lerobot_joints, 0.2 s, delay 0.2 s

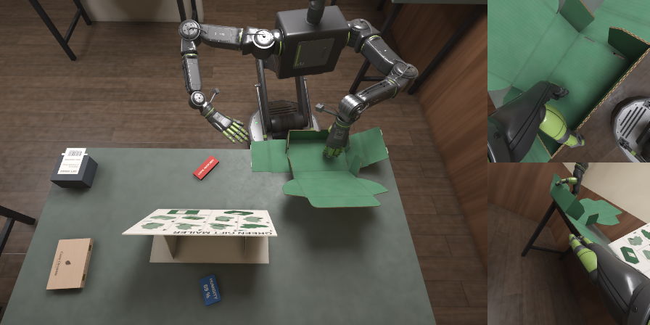R joints 76 112 -103 111 154 -40 -92, 305 -412 727, 23 25 -94, 66 66 35, 30, tips 55 103 75, 27 143 97, 4 153 102, -18 145 97, -40 124 84. L joints 95 12 -86 81 86 -88 45, 472 -16 822, -40 20 -89, -81 37 45, 96, tips 15 7 123, 21 -103 125, 4 -104 125, -13 -105 122, -28 -103 103. Torso joints 228. Base. Camera 990 -486 1763, -45 9 -89, 18 98 1
{"right_j1.pos": 76.1, "right_j2.pos": 111.8, "right_j3.pos": -103.3, "right_j4.pos": 111.4, "right_j5.pos": 154.1, "right_j6.pos": -39.9, "right_j7.pos": -91.8, "right_grip.pos": 31, "right_thumb_x.pos": 55.2, "right_thumb_y.pos": 103.4, "right_thumb_z.pos": 74.7, "right_index_x.pos": 26.7, "right_index_y.pos": 143.3, "right_index_z.pos": 96.8, "right_middle_x.pos": 4.2, "right_middle_y.pos": 153.2, "right_middle_z.pos": 102.3, "right_ring_x.pos": -17.8, "right_ring_y.pos": 144.8, "right_ring_z.pos": 97.2, "right_little_x.pos": -39.9, "right_little_y.pos": 124.2, "right_little_z.pos": 83.9, "left_j1.pos": 94.9, "left_j2.pos": 11.8, "left_j3.pos": -86.5, "left_j4.pos": 80.9, "left_j5.pos": 86.4, "left_j6.pos": -88.4, "left_j7.pos": 44.5, "left_grip.pos": 99, "left_thumb_x.pos": 15.4, "left_thumb_y.pos": 7.0, "left_thumb_z.pos": 123.2, "left_index_x.pos": 20.6, "left_index_y.pos": -102.8, "left_index_z.pos": 125.2, "left_middle_x.pos": 4.1, "left_middle_y.pos": -104.2, "left_middle_z.pos": 125.1, "left_ring_x.pos": -12.7, "left_ring_y.pos": -104.8, "left_ring_z.pos": 121.9, "left_little_x.pos": -28.3, "left_little_y.pos": -103.5, "left_little_z.pos": 102.8, "t1.pos": 227.9, "forward.pos": 0.0, "left.pos": 0.0, "turn_left.pos": 0.0}

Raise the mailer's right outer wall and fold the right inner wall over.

{"right_j1.pos": 78.6, "right_j2.pos": 108.8, "right_j3.pos": -104.1, "right_j4.pos": 116.3, "right_j5.pos": 147.8, "right_j6.pos": -33.2, "right_j7.pos": -82.9, "right_grip.pos": 31, "right_thumb_x.pos": 55.2, "right_thumb_y.pos": 103.4, "right_thumb_z.pos": 74.7, "right_index_x.pos": 26.4, "right_index_y.pos": 143.5, "right_index_z.pos": 96.5, "right_middle_x.pos": 4.2, "right_middle_y.pos": 153.2, "right_middle_z.pos": 102.3, "right_ring_x.pos": -17.7, "right_ring_y.pos": 144.4, "right_ring_z.pos": 96.9, "right_little_x.pos": -39.9, "right_little_y.pos": 124.2, "right_little_z.pos": 84.0, "left_j1.pos": 94.0, "left_j2.pos": 11.3, "left_j3.pos": -86.8, "left_j4.pos": 79.5, "left_j5.pos": 87.1, "left_j6.pos": -88.5, "left_j7.pos": 43.2, "left_grip.pos": 100, "left_thumb_x.pos": 14.6, "left_thumb_y.pos": 5.9, "left_thumb_z.pos": 123.4, "left_index_x.pos": 21.3, "left_index_y.pos": -104.1, "left_index_z.pos": 125.1, "left_middle_x.pos": 5.7, "left_middle_y.pos": -128.4, "left_middle_z.pos": 119.0, "left_ring_x.pos": -12.7, "left_ring_y.pos": -104.7, "left_ring_z.pos": 121.9, "left_little_x.pos": -28.3, "left_little_y.pos": -103.4, "left_little_z.pos": 102.8, "t1.pos": 227.0, "forward.pos": -0.1, "left.pos": -0.1, "turn_left.pos": 0.0}
